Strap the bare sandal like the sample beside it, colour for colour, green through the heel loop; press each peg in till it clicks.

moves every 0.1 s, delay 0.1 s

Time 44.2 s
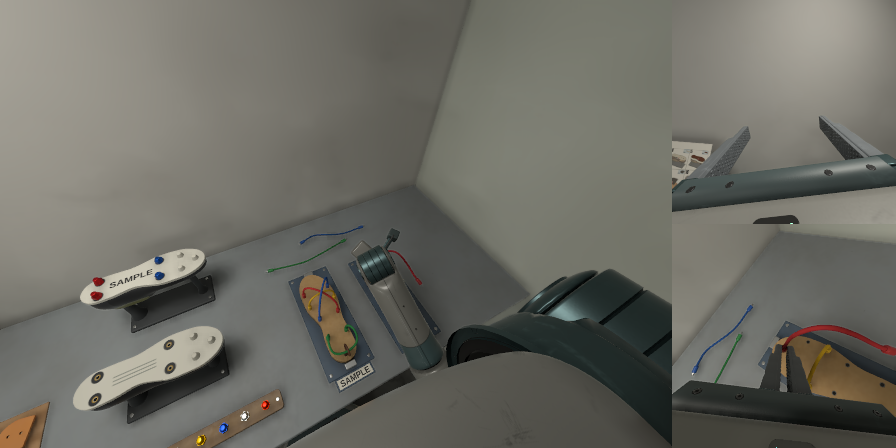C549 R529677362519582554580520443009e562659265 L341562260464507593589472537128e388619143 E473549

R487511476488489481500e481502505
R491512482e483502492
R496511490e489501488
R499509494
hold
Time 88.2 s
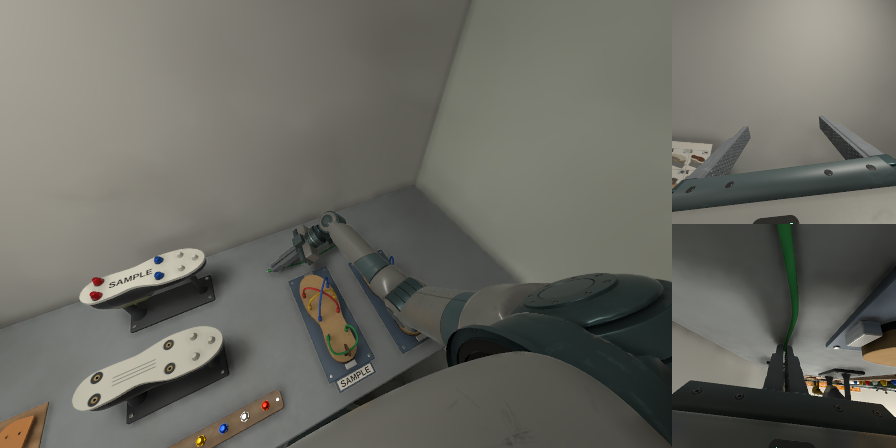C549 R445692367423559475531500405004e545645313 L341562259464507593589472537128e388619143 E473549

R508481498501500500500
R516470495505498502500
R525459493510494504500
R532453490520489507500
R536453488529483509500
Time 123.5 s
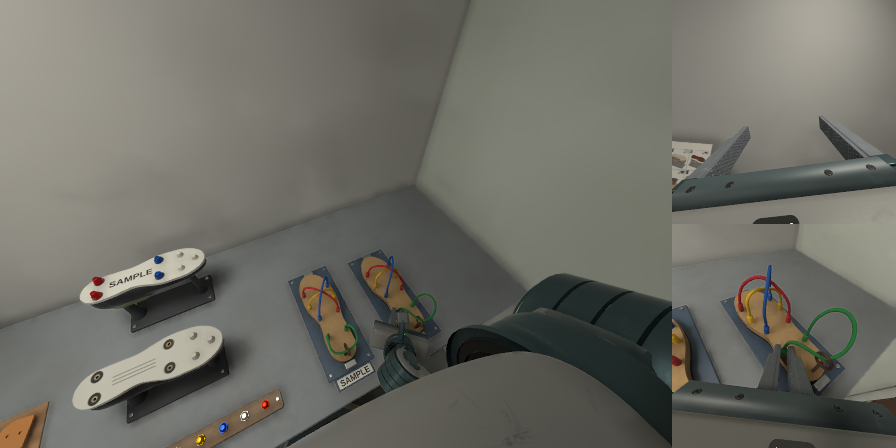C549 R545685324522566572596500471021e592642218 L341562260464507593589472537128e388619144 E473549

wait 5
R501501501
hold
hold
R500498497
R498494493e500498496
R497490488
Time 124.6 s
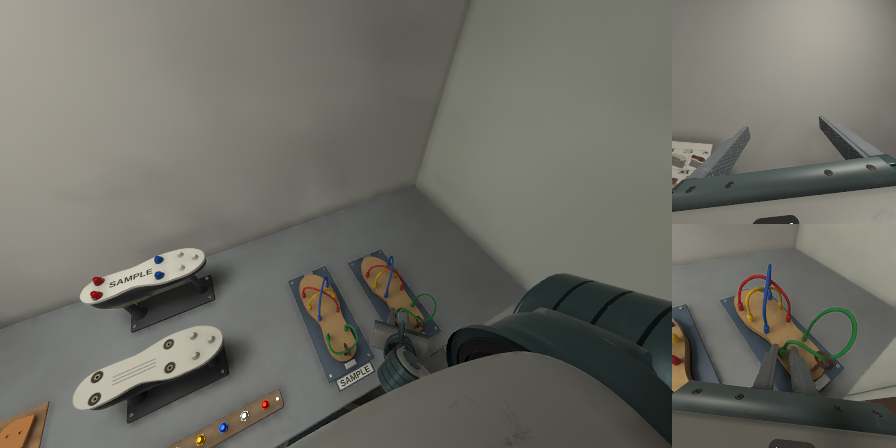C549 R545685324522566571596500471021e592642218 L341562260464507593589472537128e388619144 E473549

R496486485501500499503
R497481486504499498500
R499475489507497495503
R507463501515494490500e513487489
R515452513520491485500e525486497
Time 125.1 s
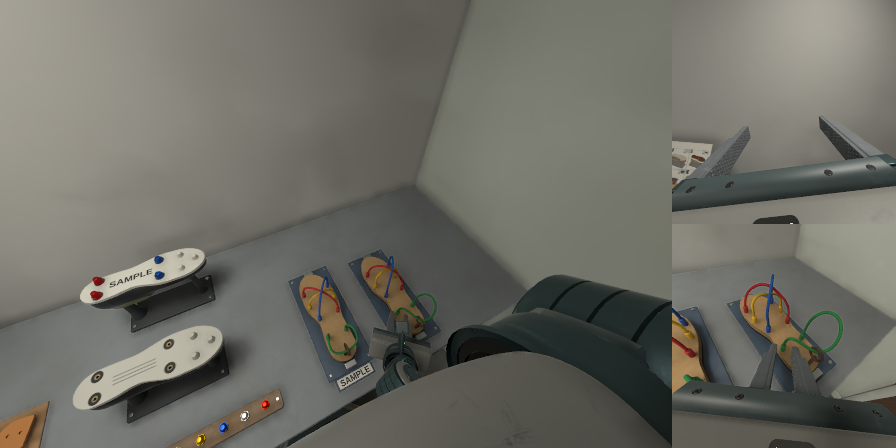C549 R544676319523560577596497473026e592638212 L341562260464507593589471537128e388619144 E473549

R528448529522491483500e537486511
R539450540519492484500e544487524
R550458548514494486500e550485535
R556467551509497489521e552483540
R558478549504499492500e551479541
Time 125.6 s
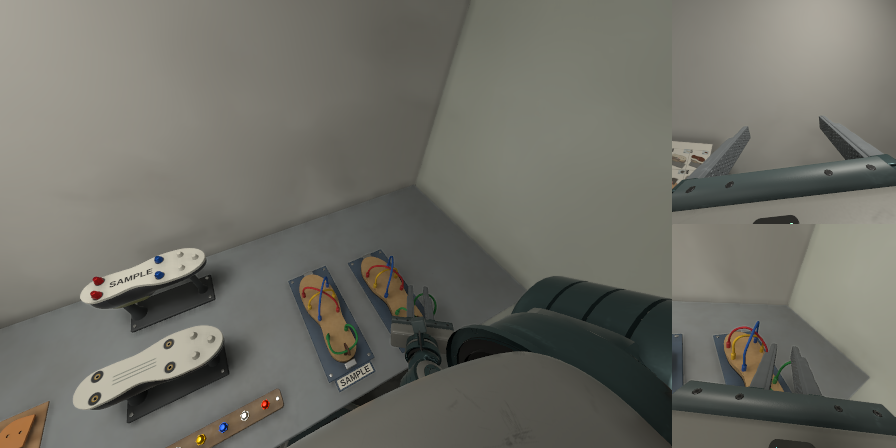C549 R560657334524534591596481481044e611632222 L341562260464507593589472537128e388619144 E473549

R557486544500501495524e547477540
R551494536497502498500e540477535
R543499528494503500500e533480530
R531501519494503501500e523485523
R521501512495502501500e514490516
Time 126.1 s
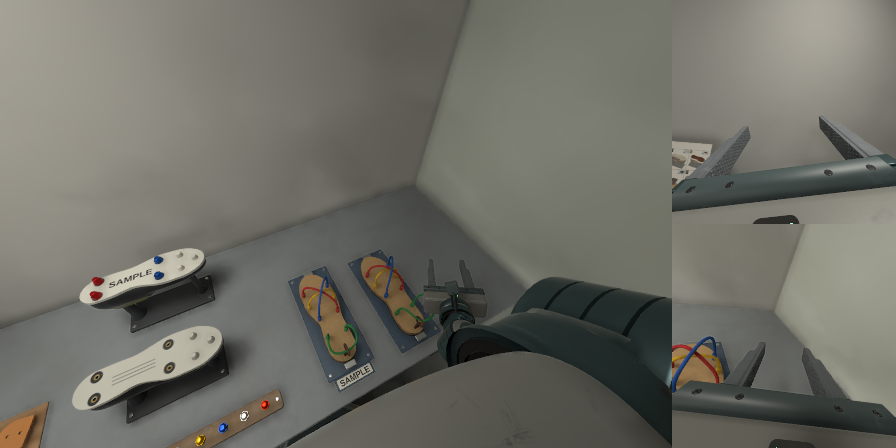C549 R580654349527536589595477481068e627623236 L341562260464507593589472537128e387619144 E473549

R511501506e507494508
R505501502498501500503
hold
R501500500
hold
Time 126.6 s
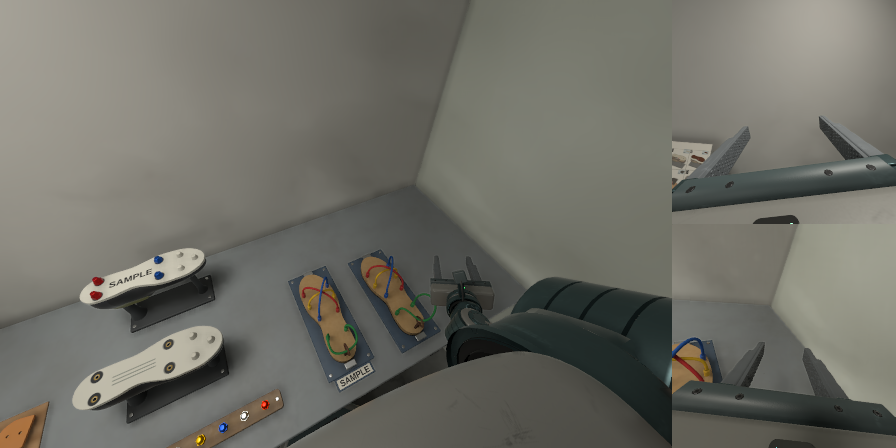C549 R582654350528539588595477480071e629622238 L341562260464507593589472537128e387619144 E473549

hold
hold
hold
hold
hold
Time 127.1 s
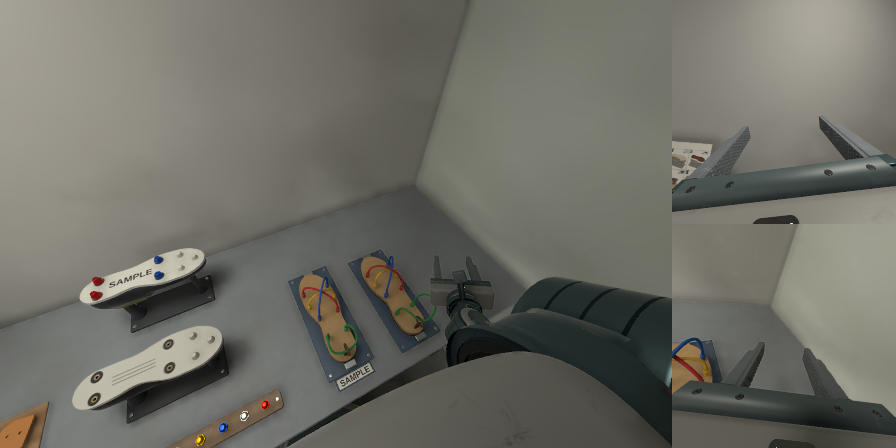C549 R582654350528539588595477480071e629622238 L341562260464507593589472537128e387619144 E473549

hold
hold
hold
hold
hold
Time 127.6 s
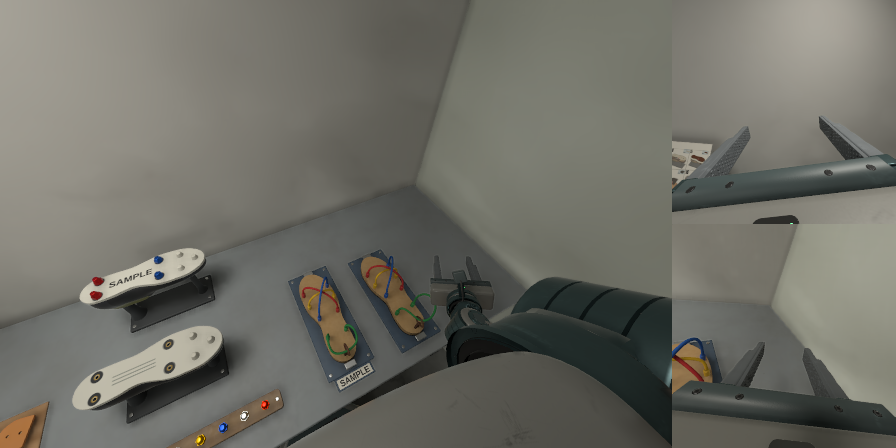C549 R582654350528539588595477480071e629622238 L341562260464507593589472537128e387619144 E473549

done
